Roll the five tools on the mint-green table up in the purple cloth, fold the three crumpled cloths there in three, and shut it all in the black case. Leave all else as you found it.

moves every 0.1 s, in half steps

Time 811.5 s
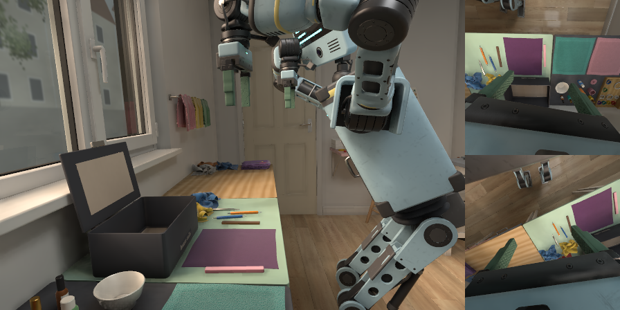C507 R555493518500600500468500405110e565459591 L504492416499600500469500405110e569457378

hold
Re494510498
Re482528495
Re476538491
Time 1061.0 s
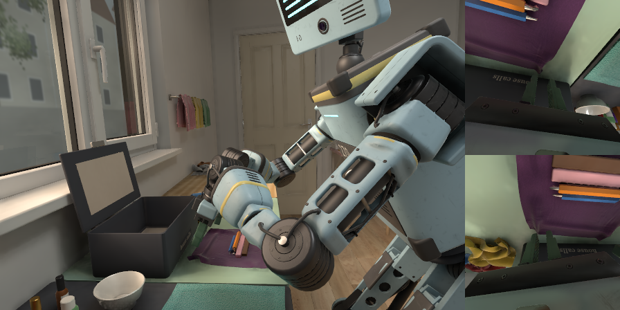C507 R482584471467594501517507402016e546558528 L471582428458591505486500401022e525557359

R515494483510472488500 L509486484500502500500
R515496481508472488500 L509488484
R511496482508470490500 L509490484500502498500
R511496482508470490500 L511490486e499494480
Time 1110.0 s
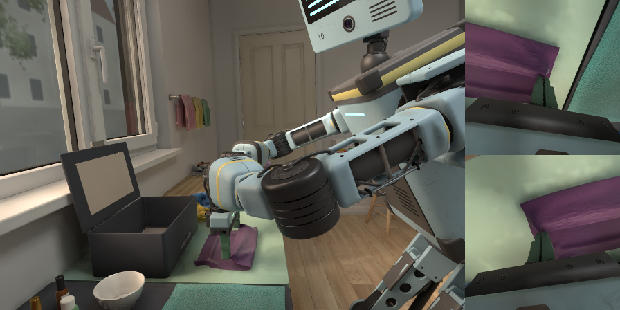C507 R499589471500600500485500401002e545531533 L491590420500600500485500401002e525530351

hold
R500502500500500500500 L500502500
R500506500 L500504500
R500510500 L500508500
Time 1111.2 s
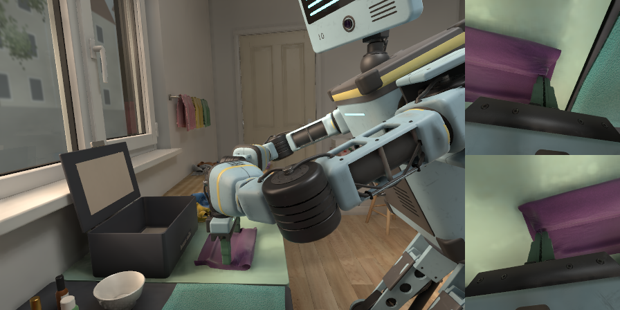C507 R498593471500600500484500401002e545533532 L491593421500600500485500401002e525531351

hold
R500500500500500500514 L500500500500500500514
hold
hold
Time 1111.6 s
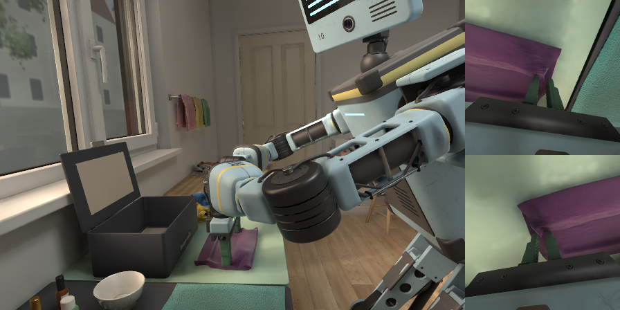C507 R498593471500600500484500401016e545533532 L491593421500600500485500401016e525531351

hold
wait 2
R500492500 L500494498
R500484502e496486506 L500486498
R498478502 L498478498
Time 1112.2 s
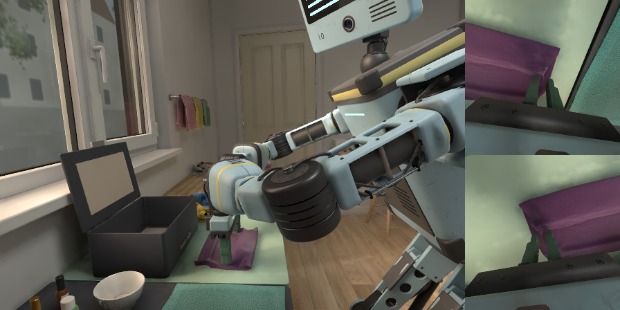C507 R498591471500600500484500401016e545532533 L491592420500600500485500401016e525531351

R498476502500500500503 L498474500500500502503
R496474500 L496476500
R496480500500498500504 L494480500500500500503
R490486498 L488486500500498500500
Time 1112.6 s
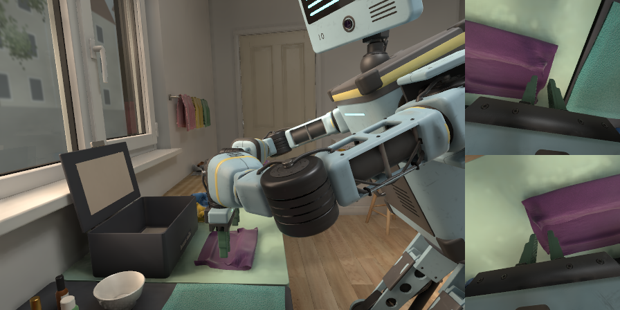C507 R498586471500600500485500401022e544529533 L490586420500600500485500401022e524529351

R480490499500498500504 L480492503500498500504
R464494497500498500500 L466494505500498500500
R454496496500496500503 L456494508500496500503
R448496496 L450496510
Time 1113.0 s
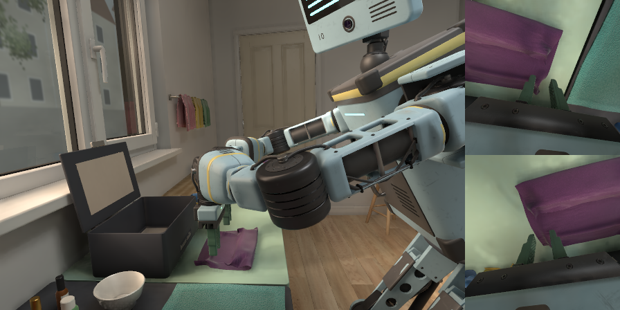C507 R490584471500600500487500401029e542528529 L483585421500600500488500401029e523527354

R450498496500498500500 L452498510500498500500e487486532
R460500497 L462498507
R474500499 L474498503
R488498498 L488500502
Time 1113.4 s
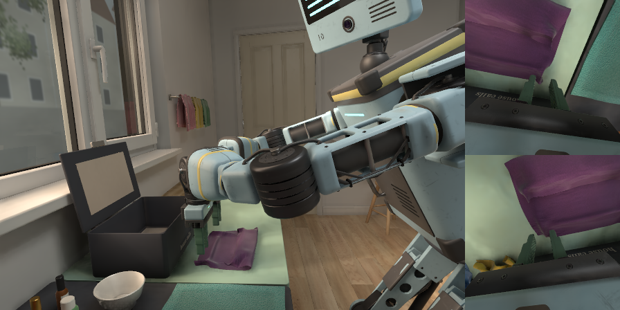C507 R482584470500600500488500401029e539526523 L475585423500600500488500401029e521525360

R496500500
hold
R500500500500498500500 L500500500
R500500500
hold
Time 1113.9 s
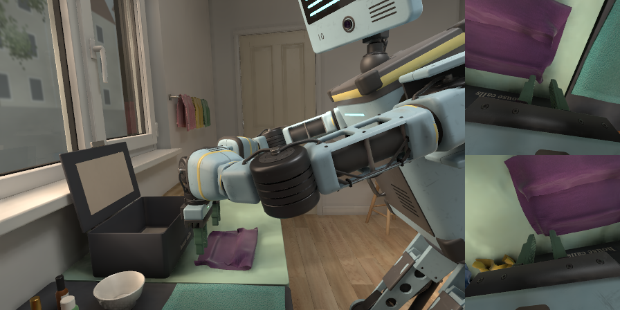C507 R482584470500600500489500401029e539526522 L475585423500600500488500401029e521525361

L498500500
R498506498 L494506500
R496512496 L490510500
R492518494 L486516501500498500500
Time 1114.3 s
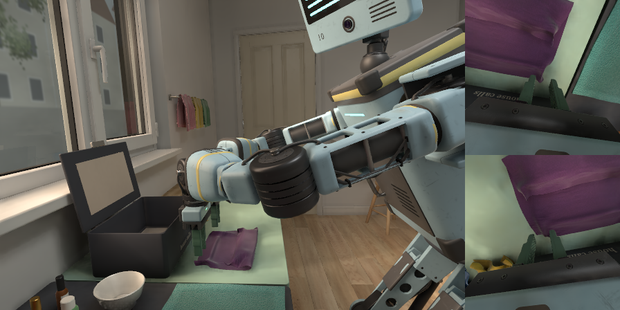C507 R481586470500600500489500401029e539527521 L474586423500600500488500401029e521526361

R490520494 L484520501
R492522496 L488522500
R496522498 L492522500
R498520500 L494520500
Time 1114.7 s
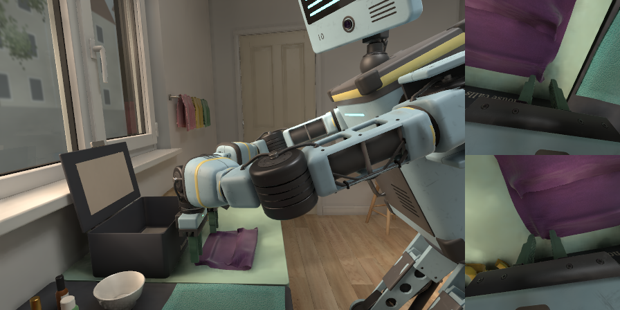C507 R480590469500600500489500401029e539528519 L472590423500600500489500401029e521527364

R498520500 L498520500
R500518500 L500516500
R500514500 L500514500
R500508502 L498510500
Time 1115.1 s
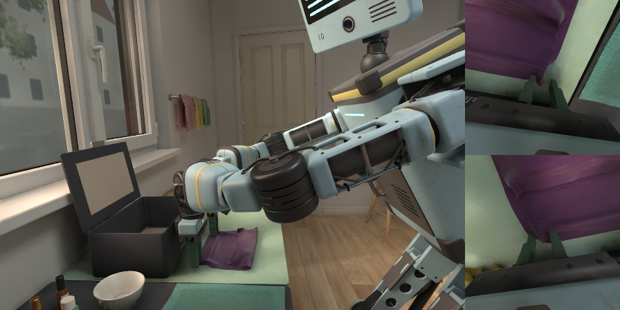C507 R480594469500600500489500401029e539530518 L471594423500600500489500401029e521529365

R500506500 L500506500
L500502500
hold
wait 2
R500502500 L500502500
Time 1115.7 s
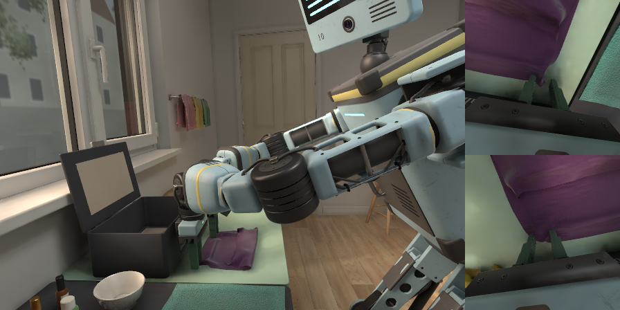C507 R480594469500600500489500401029e539530517 L471595423500600500489500401029e521529365

R500504500 L500504500
R500506500 L500506500
L500506500
R500506500 L500508500
R500508500 L500510500500500500500
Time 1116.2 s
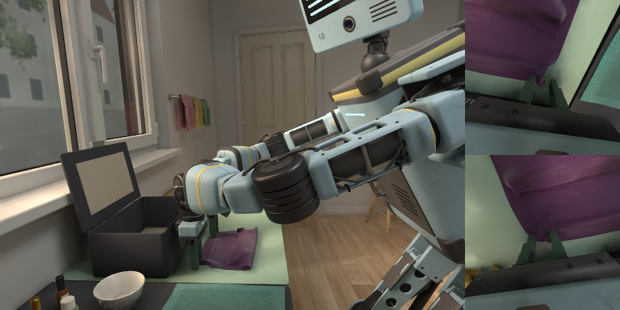C507 R480594469500600500489500401029e539530517 L471596423500600500489500401029e522530365

R500508500500502500495 L500508500500500500495
R500508498 L500508500
R500508498500500500494 L500508500500500500494
R500508496 L500508500
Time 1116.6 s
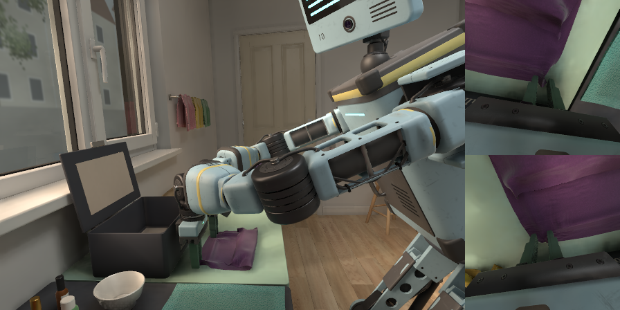C507 R480594469499600500488500401020e539530517 L471596424499600501489501401019e522530365

R500508496500500500494 L500508500498500500494
R500506496
R500508498500500498494 L500508498498500500496
R500508496 L500508500
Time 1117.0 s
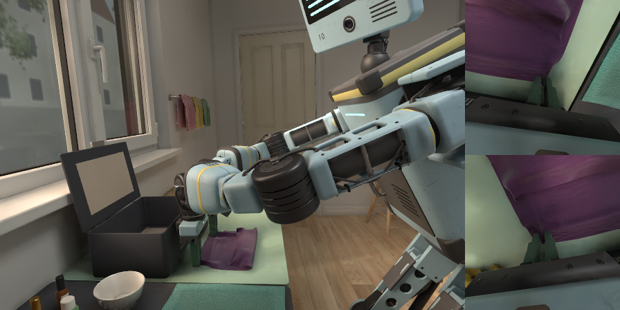C507 R479594468500600500488500401011e539530516 L471595424499600501489501401009e522530366

R500508498500500500496 L500508498498500498497
R500508496 L500508500
R500506500500500500495
R500506500
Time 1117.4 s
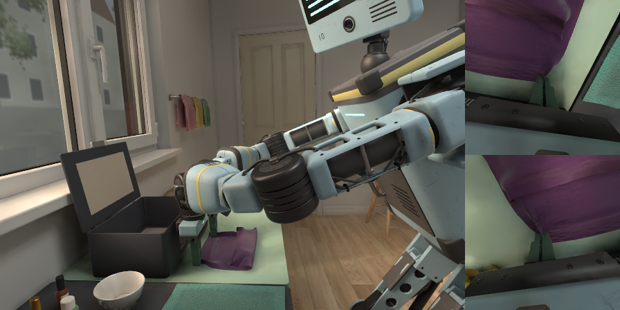C507 R479594467499600500488500401002e539531516 L471595425500600500488500401003e521530366

R500506500 L500508498
hold
hold
R500508502 L500508498500500500500
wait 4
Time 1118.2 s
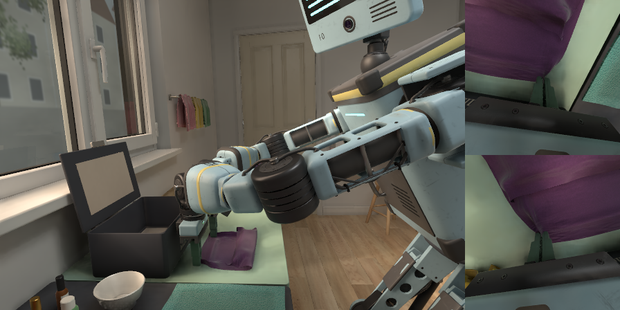C507 R479594467499600500488500401002e539531516 L471595425500600501488501401003e522530366

R500502500502500502500 L502500498500500504500
R502494500502500508500 L504492498500500508500
R504486500503502514500 L504482496501500514500
R506478500503502518500 L506474498501500520500
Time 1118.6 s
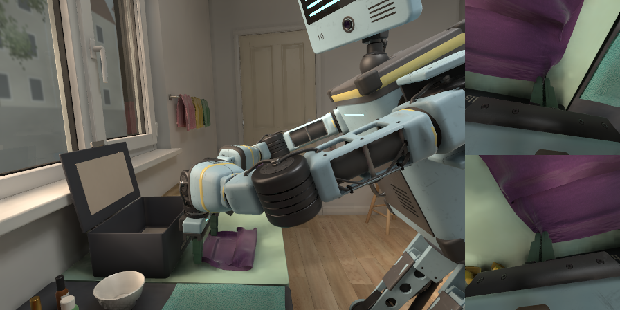C507 R480593467494600501488500401002e539531519 L472594424494600501488500401002e522530363

R508476502503500522500 L508472498501500524500
R508476502503500526500 L510474498501500526500
R510476500503500526500 L512476496501500526500
R512478500503500526500 L514478495503500526500
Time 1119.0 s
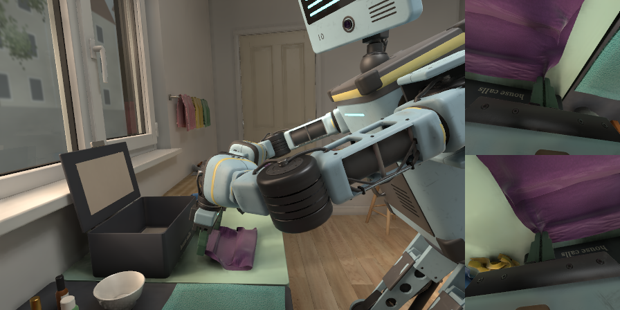C507 R482588467476597503488500401002e542530526 L474588424475597502488499401003e523529354

R514480499503500528500 L514478495503500526500
R514482501505500528500 L514480495503500526500
R514482501505500526500e507496520 L514482497503500528500e509498474
R512482500503502526500e507496518 L514484495501500528500
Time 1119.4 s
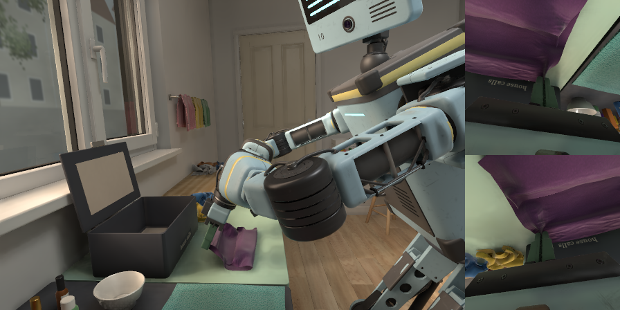C507 R485583466454589506488500401002e544530532 L477582424453588506488500401003e525529347

R512482500503502528500 L514482495501500526500
R514484501505502528500 L516484495503500526500
R516484499505502528500 L516484495503500528500
R516486499505502526500 L518484495501502528500
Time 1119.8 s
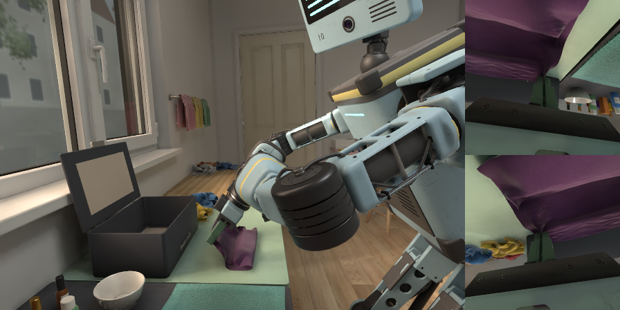C507 R488579466439579508487500401002e546531535 L480579423439579508488500401003e528530343

R516488501505502526500 L518486495501502526500
R516488501503502528500 L518488495503500526500
R518490499503502528500e506510500 L520490495503500528500e510512490
R520494499505502528500e504510498 L522492495503500528500
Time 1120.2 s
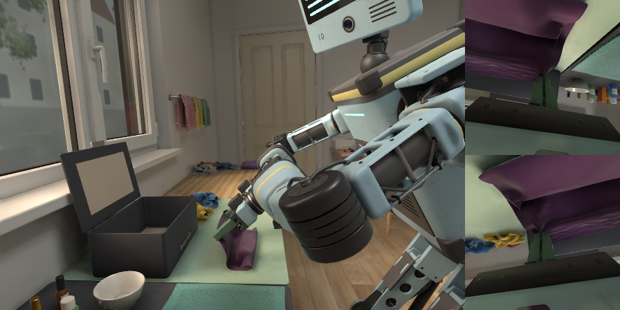C507 R491577466425565510487500401002e548534536 L485576423424565511486500401003e530533340

R522492499505502528500 L522494493501500528500
R524494499505502526500 L524494493501500528500
R524494499505502526500 L524494493503500528500
R526492499505502528500 L524494493503500528500
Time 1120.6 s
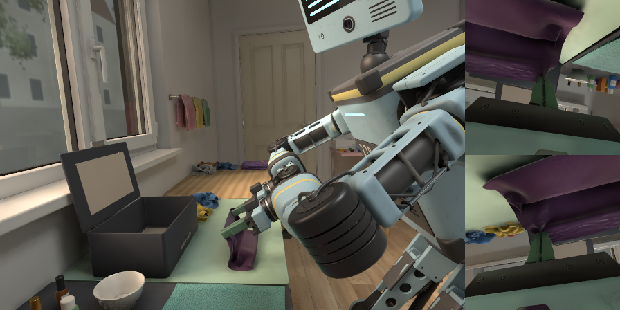C507 R497575465412546512486500401002e549537534 L490574422412545513485501401003e533537338

R524494499505502526500 L524496495501500524500
R522496499503504522500e500512488 L522496495501500520500e508514500
R516498501503502516500 L516496495501500516500e504508502
R510498502502502510500 L510498496500500512500
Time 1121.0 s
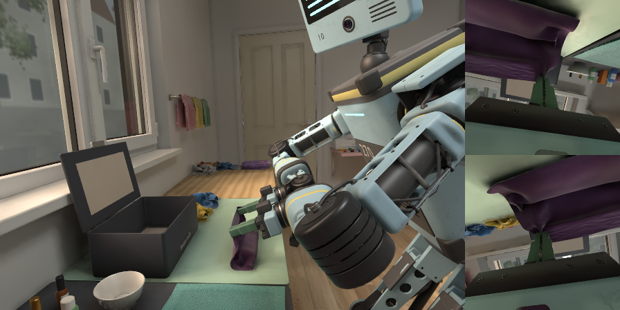C507 R501573464406532514486500401002e549540532 L495572421407532515484500401003e535540338

hold
hold
hold
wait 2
R504500502502502504500 L504502496498498502500
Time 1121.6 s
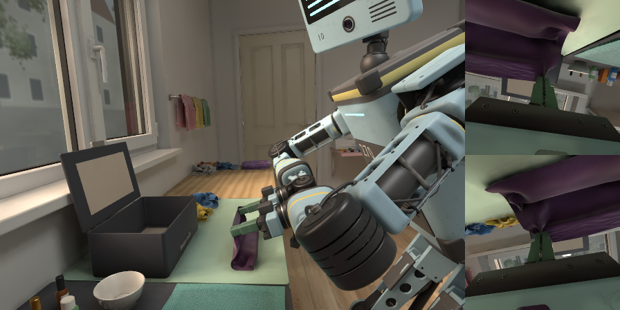C507 R502573464406531514485500401002e549540532 L495572421406531515484500401003e536541338

R508500500502502506500 L510502498498498506500
R514502499502502510500 L514502497500498510500
R518502499505502514500 L518502497501498514500
R520502497505502516500 L522504497501498516500
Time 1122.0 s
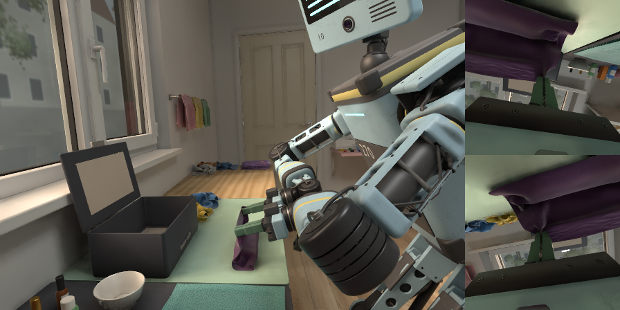C507 R505573464404524515485500401002e550543530 L499572421404524515485500401002e537543338

R520502497503502516500e512524490 L522504497501498516500
R522506497503500516500e518528493 L522506495501498514500
R522508499503500514500e518528495 L522510497501498514500
R520512499502500512500e518528493 L522514497501500514500
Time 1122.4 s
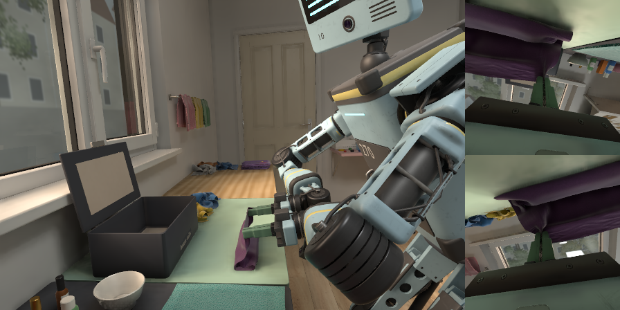C507 R508574463402514515485501401002e553548529 L503573420402514514486500401002e539547340

R518514499502500512500e520528493 L522516497500500512500
R518514497502500512500e520528493 L520516497502498512500
R518514499502502512500e520526493 L518518497502498510500
R518516499500500510500e522526493 L518520497500500510500e522524499
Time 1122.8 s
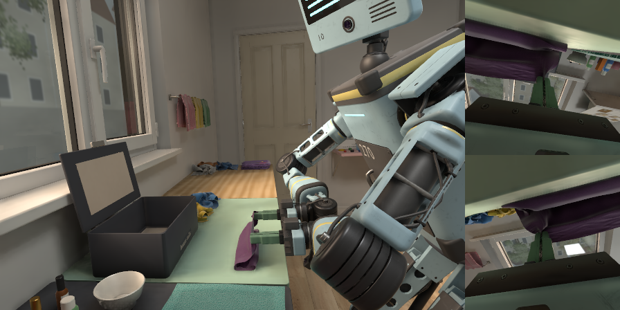C507 R513577463401504516484501401002e557554527 L508577420401504514486500401002e542552341

R516516497500500510500e522524495 L516518497500500510500e528526497
R516518497502500508500e522524495 L516520497500500508500e528526497
R516518499502500508500e522524495 L516518497500500508500e524522499
R514518499500500508500e522522497 L514518497500500508500e522522501
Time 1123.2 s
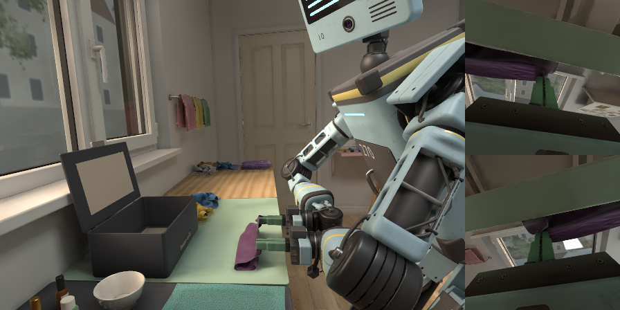C507 R516581462401497515484501401002e562559526 L512581419401497514486499401002e547557341

R510516500500500506500e522520497 L512518498502500506500e520518501
R506512500500500504500e520516499 L508512498502500504500e514512501
R504508502e516514501 L506508500500500504500
R502504502500500502500e510508500 L502504500
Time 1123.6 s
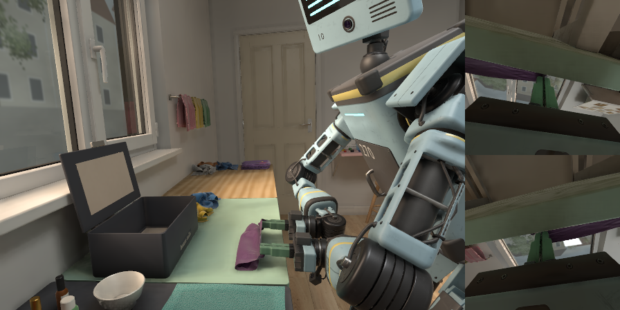C507 R518584462401494515485501401002e566562526 L513583419401494514486500401002e550560341

hold
hold
hold
hold
R502500500500502502500 L502502500
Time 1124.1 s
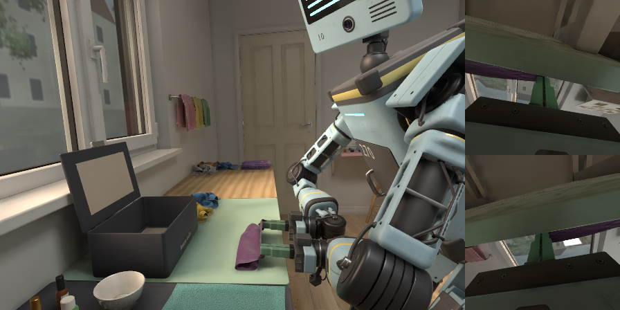C507 R518584462401493515485501401002e566563526 L514584419401493514486499401002e550560341

R504502500e514510499 L504504498500500502500
R506504500500500504500e520514501 L506506498500500504500
R508506500e520514501 L508508500502500504500e516512499
R508506500500500504500e518514499 L508508500502500504500e524516497
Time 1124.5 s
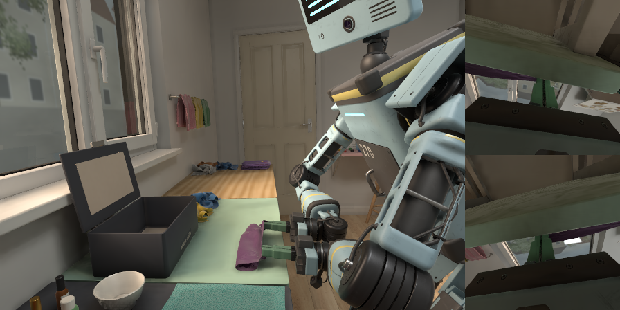C507 R519585462402491516484500401002e570565526 L515585419401491515485500401002e552561341

R510506498500500506500e520514499 L508508498500500504500e522514497
Re518512499 L506506498500500504500
R504502500500500502500 L504504500
hold
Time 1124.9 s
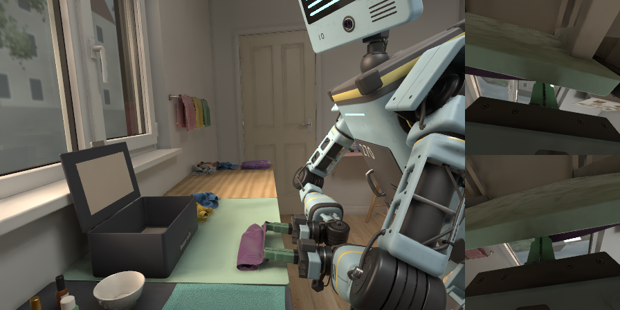C507 R521586462402488516484500401002e573567526 L516586419402488515485500401002e555563341

hold
hold
R500500500500500500516 L500500500500500500516
hold
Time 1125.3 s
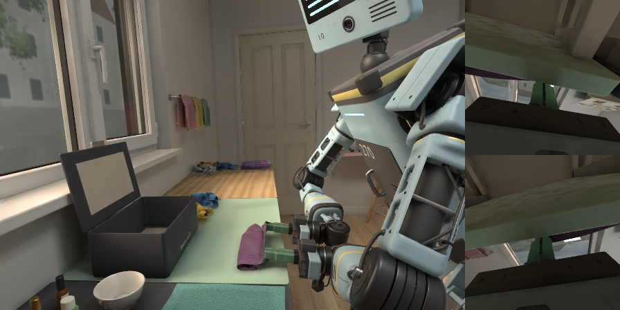C507 R521586462402488515484500401007e573567526 L516586419402488515485500401003e555563341

hold
hold
hold
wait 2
R506500500500500498500e514508503 L508500498500500498500
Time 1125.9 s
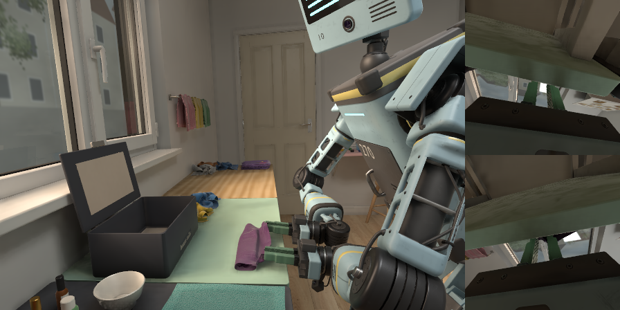C507 R521586462402488515484500401018e573567526 L516586419402488515485500401018e555563341

R514500499500500496503e524512505 L514500497500500496503
R522500499500500492500e526512507 L522498497500500494500
R522498499498500490500e524510509 L524496497500500490500
R516498499497500486500e530512511 L518496497497500486500
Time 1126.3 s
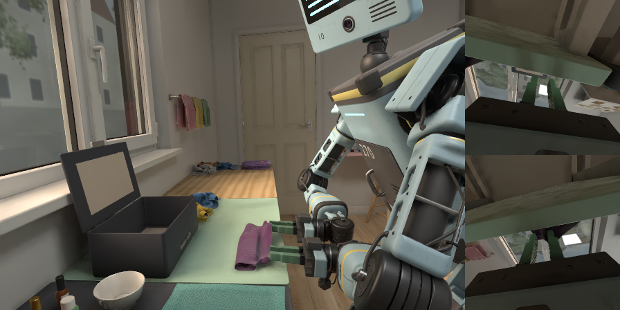C507 R524586462401492515485500401021e578570528 L520586418401492515485500401021e556563340

R510496502497500482500e530510513 L510494498497500482500
R504492504497500476500e519504515 L504490498497500476500
R500488506497500472503e507496514 L500488498497500472503
R498484506495500470500e498492512 L498484496495500470500
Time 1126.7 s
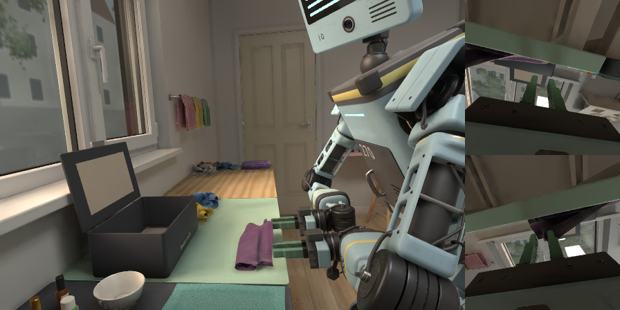C507 R526584462402511515485500401022e582571530 L522584418402510515485500401024e556562337

R498480506495500468503 L498480496495500468500
R498474506495500468500e504500506 L498476496495500468500
R498470508495500470500e510506502 L496472496497500470500
R496470508497500474500e504502498 L496470494497500474500
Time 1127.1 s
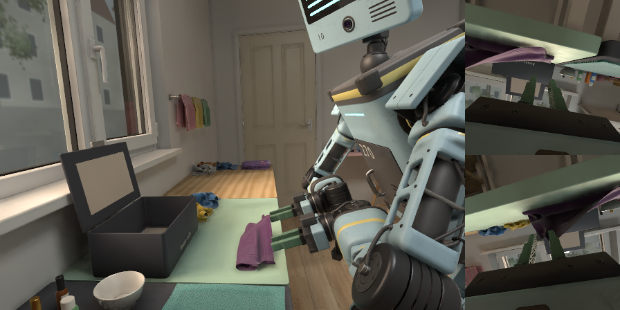C507 R526579464407534514485500401025e583570532 L521579417407533514485500401024e553558334

R494472508497500476500e492496496 L494472496497500476500
R496476506497500482500e486496495 L494478498497500482500
R498484504500500488500e490498496 L496486498498502488500
Re494498496
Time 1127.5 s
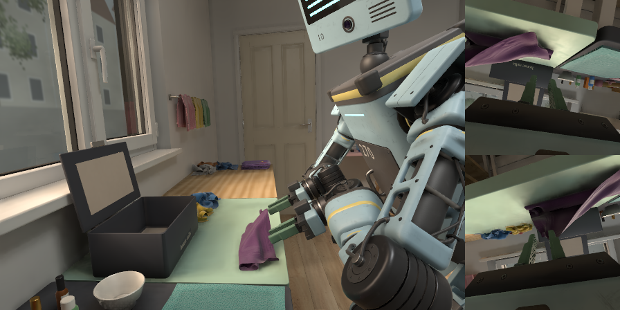C507 R525574465412546513485500401025e581570531 L520575416412545513485500401024e550555334

hold
hold
hold
hold
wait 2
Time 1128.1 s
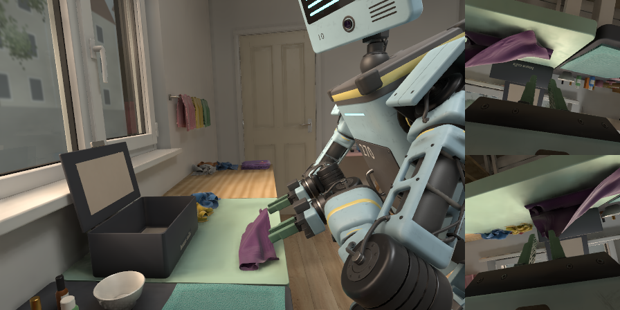C507 R525574465413547513485501401025e581570531 L520574416413547514484500401024e550554333

R504504506 L498498498500500498500
R508506512498500498500 L494496498500500494500
R511510520 L490496496498502492500
R511510524498500496500 L488496496498504490500
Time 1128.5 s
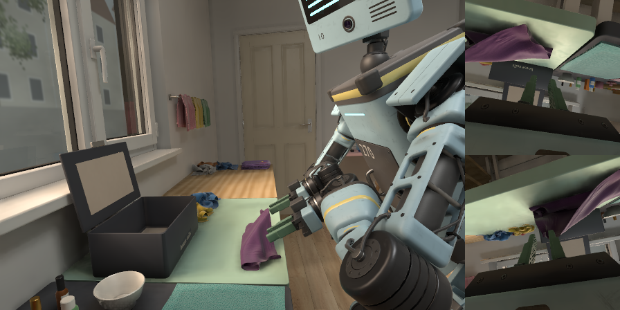C507 R527575468413548513485500401025e583569534 L518574416415551514483500401024e549553333

R509510520500500496500 L486494495498504488500
R506506512500498494505 L486492495498504488503
R500502504499490486500 L484490493497506486500
R494498498501480480508 L484490493495508482500
